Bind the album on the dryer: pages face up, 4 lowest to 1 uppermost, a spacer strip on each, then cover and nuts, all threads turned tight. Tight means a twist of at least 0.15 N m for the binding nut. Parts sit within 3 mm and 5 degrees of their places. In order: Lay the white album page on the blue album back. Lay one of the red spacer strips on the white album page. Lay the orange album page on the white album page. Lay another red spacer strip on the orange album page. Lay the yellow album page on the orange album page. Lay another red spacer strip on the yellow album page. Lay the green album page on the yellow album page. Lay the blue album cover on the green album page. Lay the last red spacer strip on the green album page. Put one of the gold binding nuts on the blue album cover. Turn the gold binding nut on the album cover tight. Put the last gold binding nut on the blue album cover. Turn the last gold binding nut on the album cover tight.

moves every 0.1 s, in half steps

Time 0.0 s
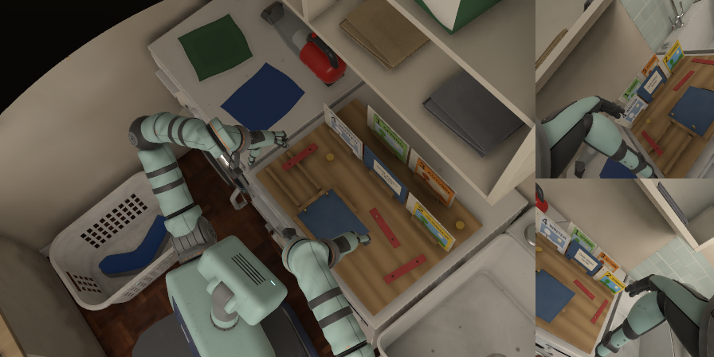C566 R500823341500600500588500548081t513490603i518589604m503590605e510792259 L455826405500600500412500452081t513510603i518411604m503410605e379820419

R503500498 L506500498
R502492499e485484510 L503490498
R500476497e474464505 L502474496e480486498
R499466496502500499500e471448502 L502464496502500499500e469462486
R501468494e475450504 L505466496e464452480
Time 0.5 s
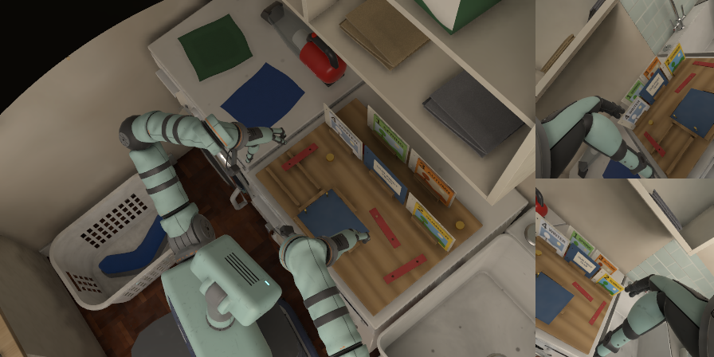C566 R499816340501600500588499548081t513490603i518589604m503590605e507786258 L454821405501600501412501452081t513510603i518411604m503410605e375813416

R506484498498500501500e483466511 L509480498498500501500e466458473
R512502503 L515496503e476480479
Le488504497
hold
hold
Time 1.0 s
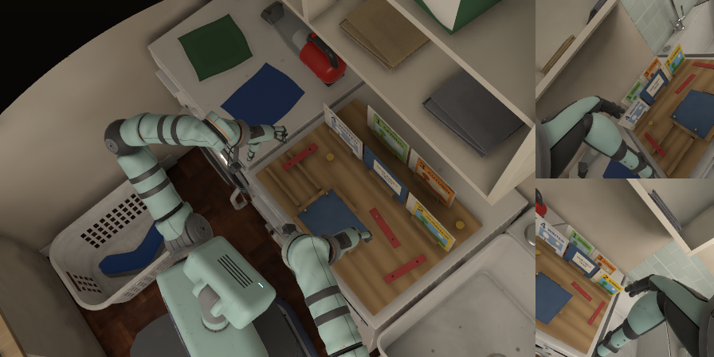C566 R501816341500600499588500548081t513490603i518589604m503590605e506783258 L456820406500600500412500452081t513510603i518411604m503410605e371804409

hold
B502497504
B510489517
R508502497501500502500 B520478535
B527470547
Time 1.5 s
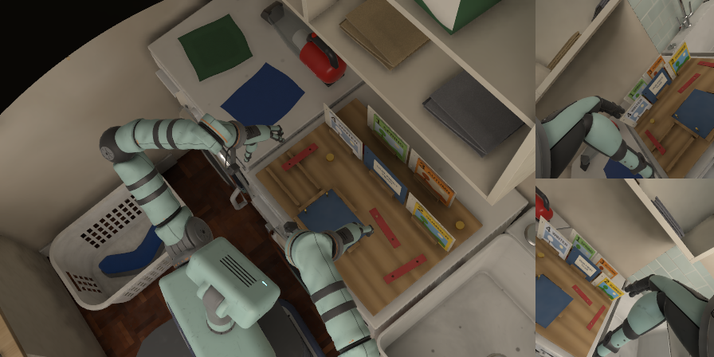C566 R504815344501600500584500554081t513490603i518589604m503590605e515783260 L454820406501600500416501446081t513510603i518411604m503410605e371803404

B527469549
L511494491 B523475540
B513486522
hold
hold
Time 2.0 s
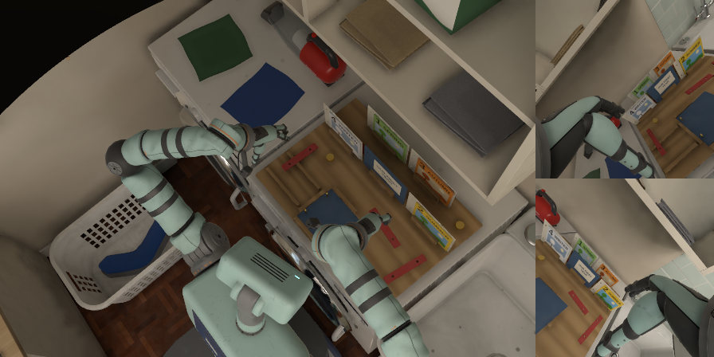C566 R512816349500600500578500562081t513490603i518589604m503590605e531783266 L457819405500600500421500438081t513510603i518411604m503410605e371803393

hold
hold
R516504495
hold
hold
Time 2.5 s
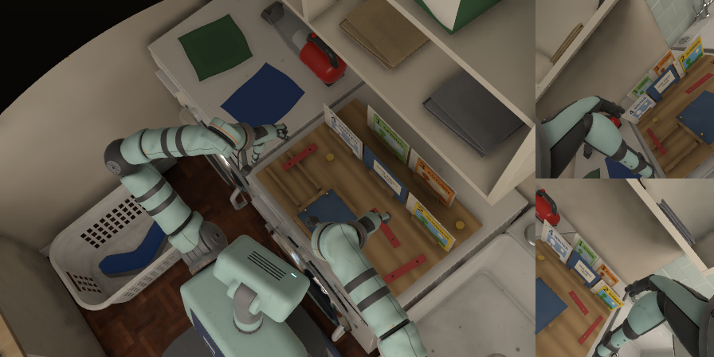C566 R513816349499600500578500562081t513490603i518589604m503590605e532783265 L457820405500600500421500438081t513510603i518411604m503410605e372802393

hold
hold
L503496498
R503504495 Lm500501500
Li498500500m500516499
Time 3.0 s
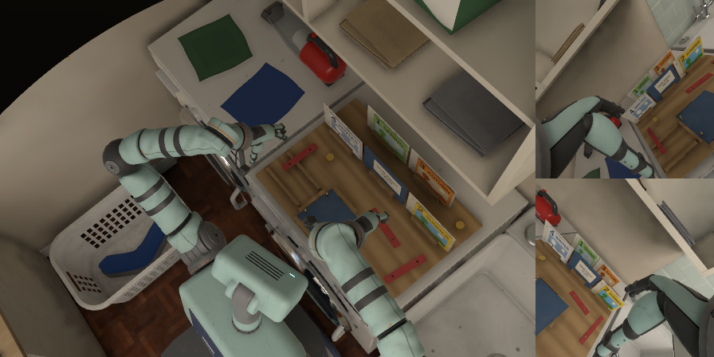C566 R512816349500600500578500562081t513490603i518589604m503590605e531783265 L457820405500600500421500438081t513510603i518411604m503411605e372802393

Li497500500m500537488
Li496500500m501547468
Li497500500m502535463
hold
Li499500500
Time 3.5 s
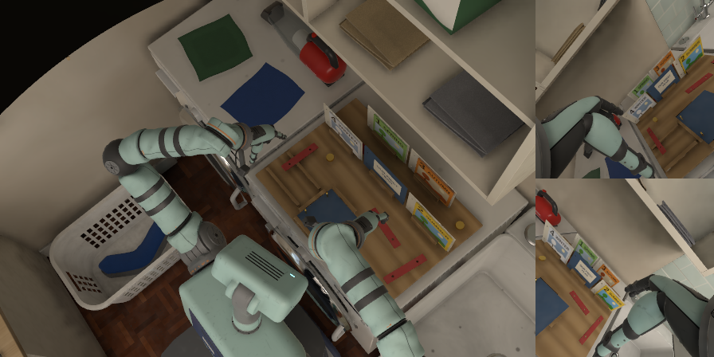C566 R511816349500600500578500562081t513490603i518589604m503590605e531783265 L456820405500600500421500438061t513510603i513411604m505463568e371802393

Lm500502494
Lm500500495
L502498499500500500500m500500497
L501502502500506503500e494530525
L499512508498514507500e490530523
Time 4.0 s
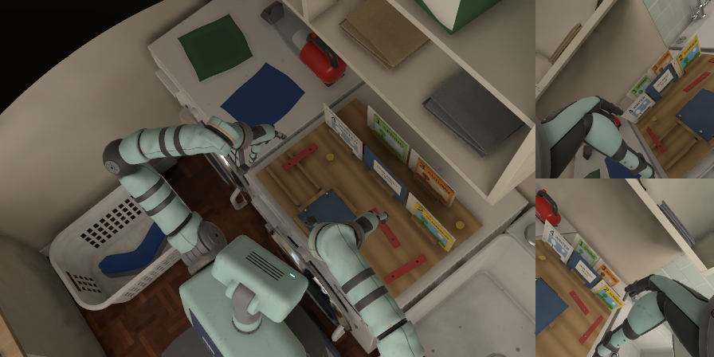C566 R512816349500600500578500562081t513490603i518589604m503590605e531783265 L456821406498600499419498441061t513511603i513411604m505464563e371803393

L497522515497522510500e489532524
L494530522497532512500e486536524
L493540526496540511500e486538524
L492546529495546509500e487546528
L491550530494552505500e485546527
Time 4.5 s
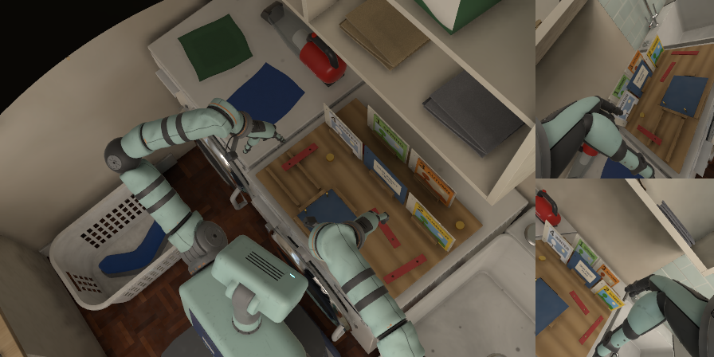C566 R512816349500600500578500562081t513490603i518589604m503590605e531783265 L452832414488599497404488474061t513511603i513411604m505464563e369809397

L489554531496552501500e482534509
L489554529496550495500e479520496
L490552523498546491500e481518495
L493548521500540490500e485516497
L495544517501534489500e489516499
